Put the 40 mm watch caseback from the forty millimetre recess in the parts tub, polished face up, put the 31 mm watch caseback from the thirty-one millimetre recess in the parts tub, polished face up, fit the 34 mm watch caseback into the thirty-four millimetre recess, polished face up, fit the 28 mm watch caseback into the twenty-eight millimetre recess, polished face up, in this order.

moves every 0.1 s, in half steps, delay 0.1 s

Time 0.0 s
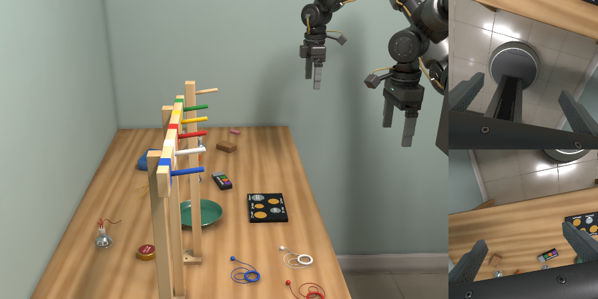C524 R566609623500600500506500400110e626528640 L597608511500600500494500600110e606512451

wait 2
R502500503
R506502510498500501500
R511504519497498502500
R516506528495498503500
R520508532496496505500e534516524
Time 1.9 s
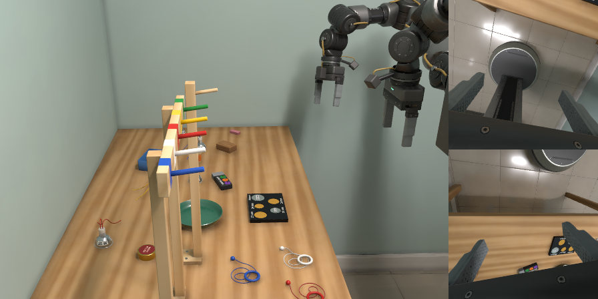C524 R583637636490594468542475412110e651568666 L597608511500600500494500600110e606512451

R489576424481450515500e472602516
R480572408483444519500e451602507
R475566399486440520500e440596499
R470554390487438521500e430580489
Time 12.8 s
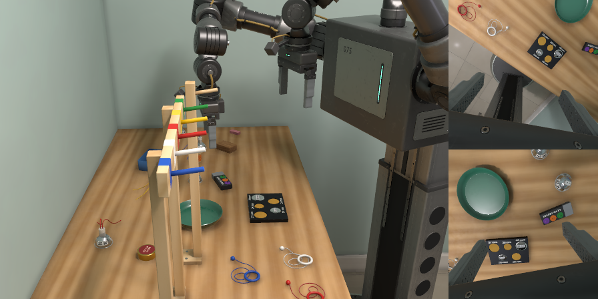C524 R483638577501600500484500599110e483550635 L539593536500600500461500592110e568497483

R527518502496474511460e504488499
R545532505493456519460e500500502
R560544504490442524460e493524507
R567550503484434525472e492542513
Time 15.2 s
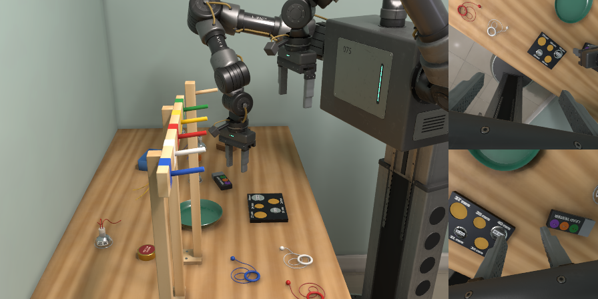C524 R504664580500600500426500568049e480552618 L539593536500600500461500592110e568497483

hold
hold
hold
B496500501
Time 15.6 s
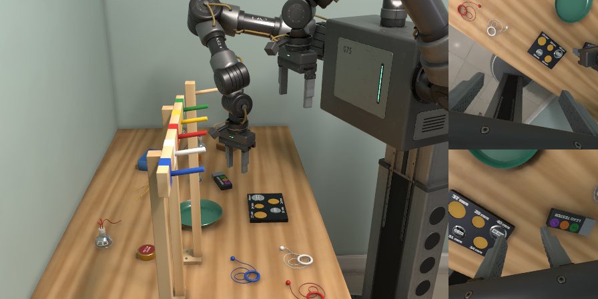C524 R504664580500600500426500568049e480552618 L539593536500600500461500592110e568497483

B485500505
B469500509
B455500509
B447500509
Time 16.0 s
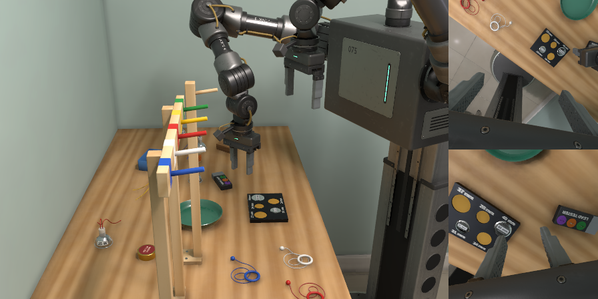C524 R512665579500600500424500565049e488552617 L549594537501600500457500590110e581497486

B442500512
B447501511
B455501510
B469501507
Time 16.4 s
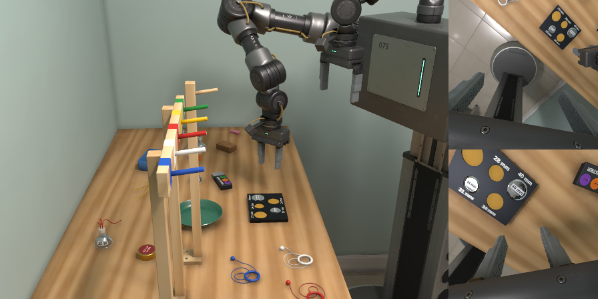C524 R533664586499600500421500561049e506552621 L573593545500600500453500588110e605497494

B486501503
hold
hold
R496502498
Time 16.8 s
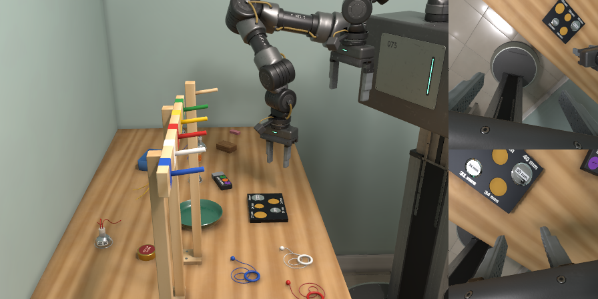C524 R535664587500600500421500561049e509552623 L575594546500600500453500588110e608497496

hold
hold
hold
hold
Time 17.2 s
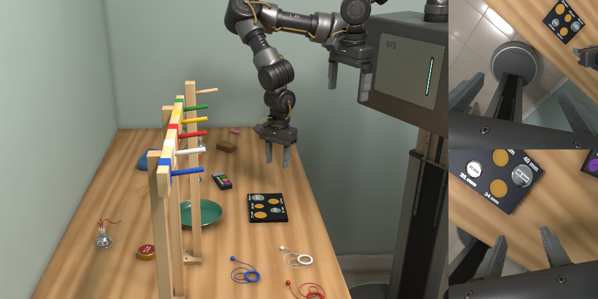C524 R536664587500600500421500561049e509552622 L576593546500600500453500588110e608497495

hold
hold
hold
R497508492489494507500e494524525 B500500500
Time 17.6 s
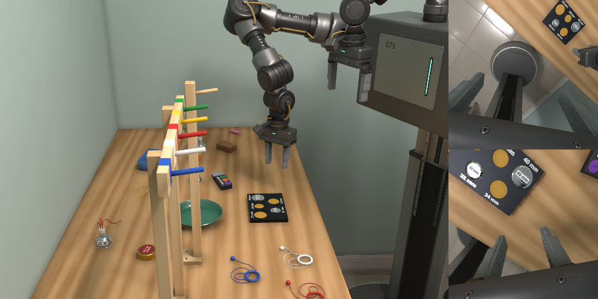C524 R535664586500600500421500561049e509552622 L575593546500600500453500588110e608497495

R491518483475486514500e490556555
R483530469458476521500e491602615
R479534462444470527500e507642668
R479534464440470527500e537652692
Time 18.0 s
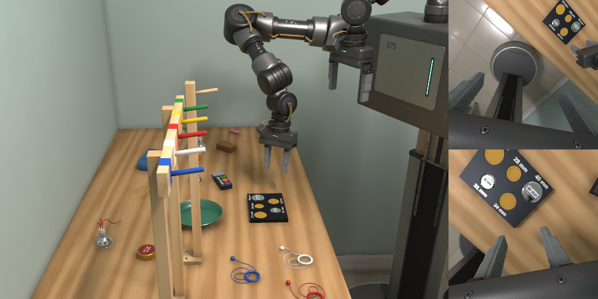C524 R533669580490596474412504548049e507570641 L575593545500600500453500588110e608497495

R480528470444474525500e563634684
R480524474452478522500
R482514479461482517500
R489508485473486512500
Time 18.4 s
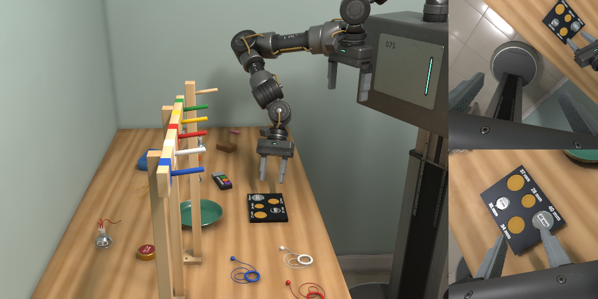C524 R529674575484581443406504532049e518591669 L575593546500600500453500588110e608497495

hold
R498500496
hold
hold
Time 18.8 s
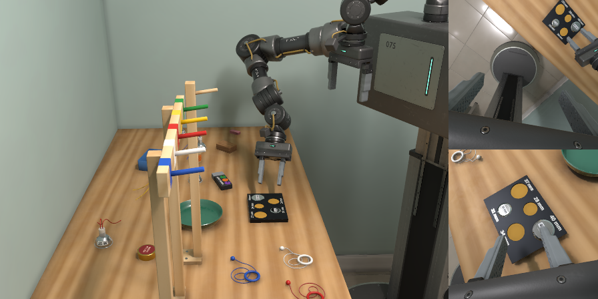C524 R529675574484577438404504529049e521594673 L575593546500600500453500588110e608497495

R500514498
R498530494
R498538494
R498534494498502500500
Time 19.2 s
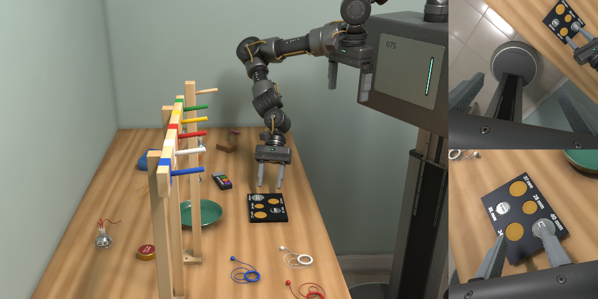C524 R528679573484577438404504529049e521597672 L575593546500600500453500588110e608497495

R500524498
R500516500
R500508500
R500508500
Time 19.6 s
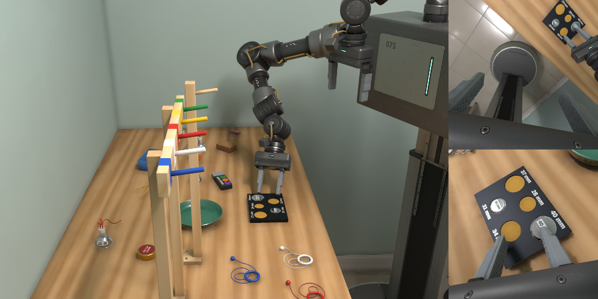C524 R528683573483576437405504530049e522600671 L575593546500600500453500588110e608497495

R500510500
R500510500
R502508502
R502508504
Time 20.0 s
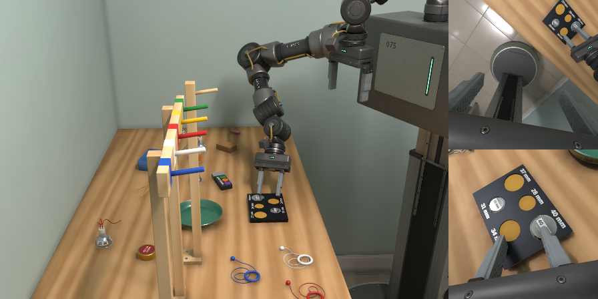C524 R528684573483576437405503530049e522600671 L575593546500600500453500588110e608497495

R502508506
hold
R503508508
R505508508
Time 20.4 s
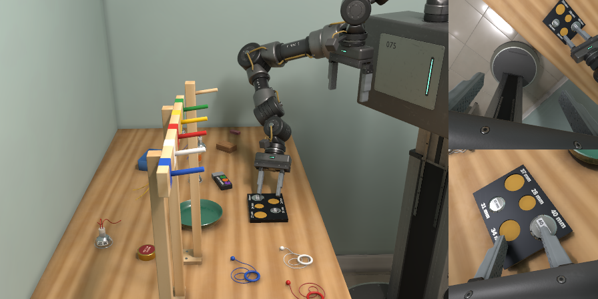C524 R528684573483575437405503530049e522601672 L575593546500600500453500588110e608497495

R505508508
R502506506
hold
R503506508
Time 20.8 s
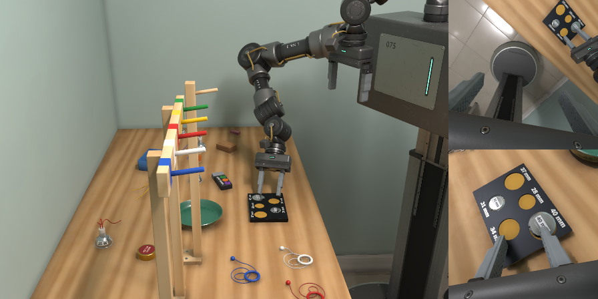C524 R528684574483575437405503530049e522601672 L575593546500600500453500588110e608497495

R500506504
R500506498
R497504492
R495504488502500498500
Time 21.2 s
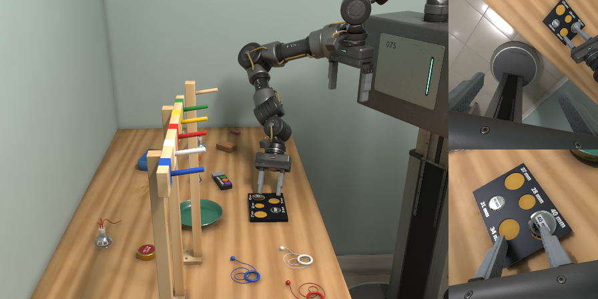C524 R528684574483576437405504530049e522601672 L575593546500600500453500588110e608497495

R495502484
R494500480
R494500480
R495498484
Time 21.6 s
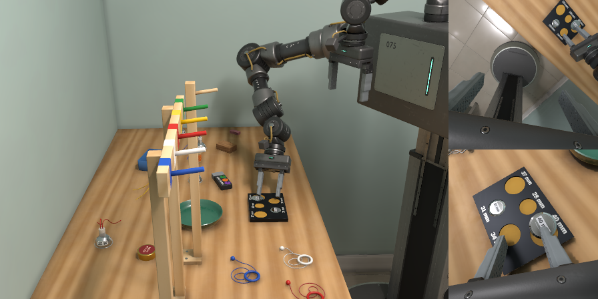C524 R527684571483576437405504530049e521601669 L575593546500600500453500588110e608497495

R497496492
R500492494502500498500e489486489
R500488500514500495500
R498488502527500492500
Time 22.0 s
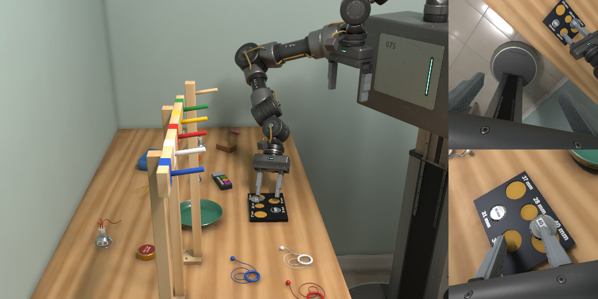C524 R527683570485578440405504530049e518598666 L575593546500600500453500588110e608497495

R488492499545500486500
R474498496561502483500
R462498497569502482500
R462498499569502484500
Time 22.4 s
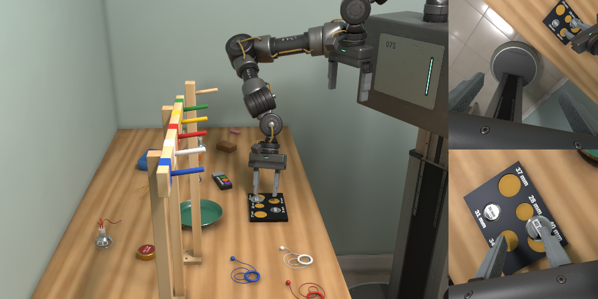C524 R523682569494595471405503532049e508585640 L575593546500600500453500588110e608497495

R472494500555502488500
R482494499539502491500
R492498503522502496500
R496500502
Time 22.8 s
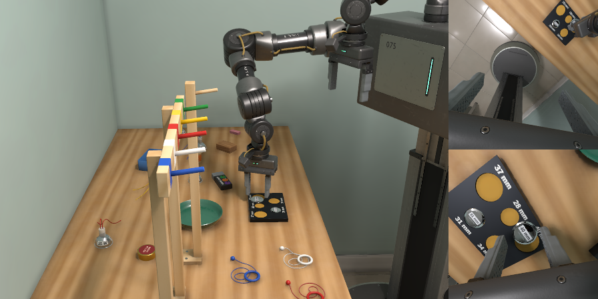C524 R519681569500600499406500533049e507579619 L575593546500600500453500588110e608497495

R500500502502500500500
hold
hold
R500512500
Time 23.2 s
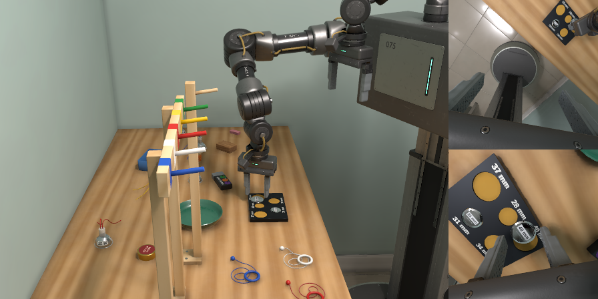C524 R519681569500600500406500533049e507579619 L575593546500600500453500588110e608497495

R502524502
R502526502
R500518502
R500508500
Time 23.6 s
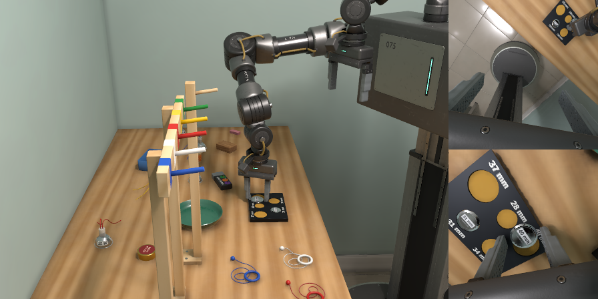C524 R519686570500600500406500533049e507582619 L575593546500600500453500588110e608497495

hold
R502502500500500500486
hold
hold
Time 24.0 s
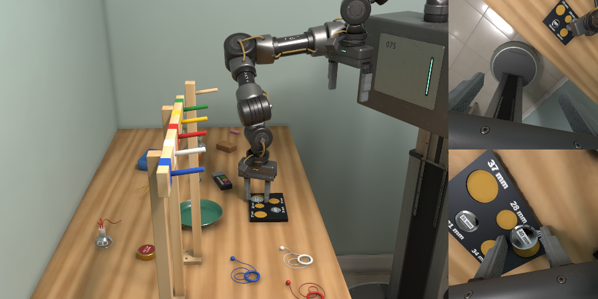C524 R519686570500600500406500533039e507582619 L575593546500600500453500588110e608497495

hold
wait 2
R500478500e498476500
R500450500
R498410498
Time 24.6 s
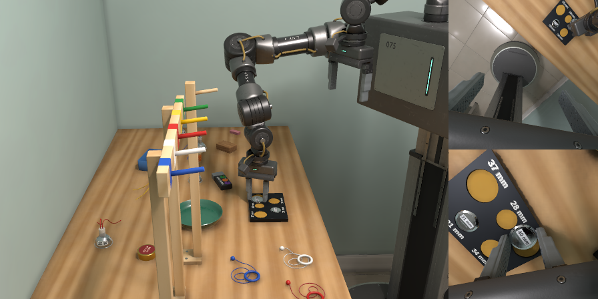C524 R519683570500600500406500533039e507578619 L575593546500600500453500588110e608497495

R502384500
R500366500
R498364502
R489368511e513402531
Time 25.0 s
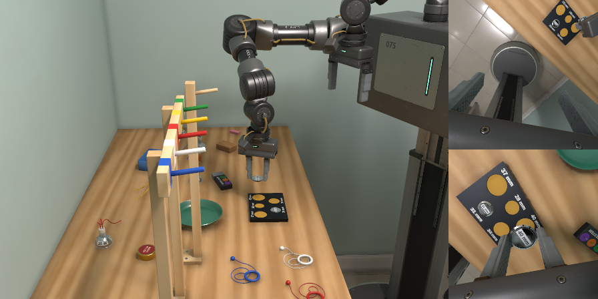C524 R519661570500600499406500533039e507561623 L575593546500600500453500588110e608497495

R476378524502496500500e515412543
R448414550502490500500e515438565
R422454574500484498500e513472583
R405484592500480498500
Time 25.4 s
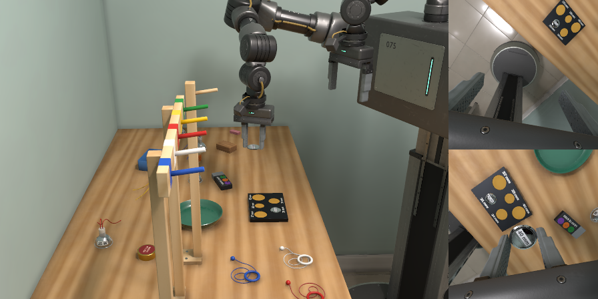C524 R512640576499600500404500529039e510549635 L575593545500600500453500588110e608497495

R401496594500480500500
R401500594500480502500
R401500592500482502500
R403498592502482502500
